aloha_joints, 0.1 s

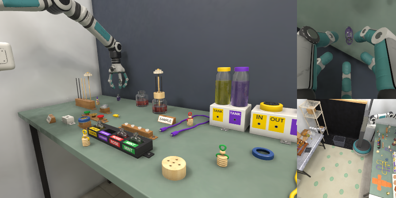R joints -13 66 55 0 58 -58, 755 167 102, 0 0 -100, 33 94 0, 55, tips 0 -35 147, 33 -11 147, 21 29 147, -21 29 147, -34 -11 147. Torso joints 763. Base. Camera 50 -743 249, 72 66 -21, 66 -75 -5
[-0.221, 1.158, 0.964, 0.008, 1.013, -1.015, 0.35, 0.000, -0.035, 0.147, 0.033, -0.011, 0.147, 0.021, 0.029, 0.147, -0.021, 0.029, 0.147, -0.034, -0.011, 0.147, 0.763, 0.000, 0.000, 0.000]

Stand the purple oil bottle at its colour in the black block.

[-0.232, 1.219, 0.919, 0.009, 0.994, -1.004, 0.23, 0.000, -0.024, 0.147, 0.023, -0.007, 0.147, 0.014, 0.020, 0.147, -0.015, 0.020, 0.147, -0.024, -0.008, 0.147, 0.764, 0.000, 0.000, 0.000]
